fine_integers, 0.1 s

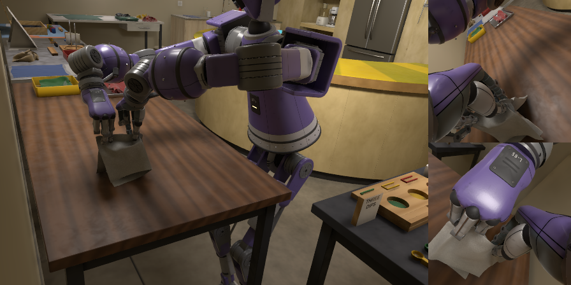R 559 3 1003, 0 0 -100, -3 100 0, 0, tips 15 37 125, 24 48 125, 6 49 125, -10 43 56. L 480 3 1004, 0 0 -100, -3 100 0, 0, tips 14 -38 125, 24 -52 125, 7 -53 125, -10 -43 56. Base. Camera 780 883 1409, -50 -76 -41, -85 52 8
55885,317,100315,-530,31404,35,0,1537,3669,12521,2439,4782,12490,553,4880,12500,-987,4285,5567,47966,303,100364,-431,31383,-3,0,1395,-3844,12458,2422,-5186,12533,695,-5346,12506,-999,-4293,5551,0,0,0

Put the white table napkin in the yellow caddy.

56265,205,102197,-350,31406,30,0,1605,5194,12028,2181,4175,12304,560,4493,12304,-982,4200,5632,48480,211,102236,-312,31421,2,0,1652,-5160,12012,2252,-4617,12330,623,-4812,12259,-997,-4297,5543,0,-6,0
